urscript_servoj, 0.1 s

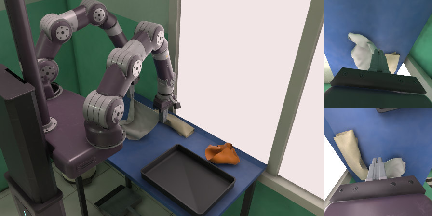R joints -15 51 12 95 10 22 -85, 464 -70 108, -1 7 -100, -100 -1 1, 2. L joints -5 33 35 85 4 27 -88, 465 150 137, 1 -3 -100, 100 1 0, 2. Torso joints 802. Base. Camera -444 -913 1041, 60 56 -58, 69 -72 1
servoj([-0.2533, 0.8833, 0.2072, 1.6541, 0.1740, 0.3907, -1.4865]) # right
rq_move(250) # right
servoj([-0.0795, 0.5792, 0.6070, 1.4776, 0.0699, 0.4688, -1.5443]) # left
rq_move(250) # left
set_torso([0.802])
set_base([0.000, 0.000, 0.0000])

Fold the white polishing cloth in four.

servoj([-0.2440, 0.9126, 0.2002, 1.6192, 0.1665, 0.3977, -1.4880]) # right
rq_move(240) # right
servoj([-0.0807, 0.6166, 0.5956, 1.4389, 0.0701, 0.4769, -1.5424]) # left
rq_move(242) # left
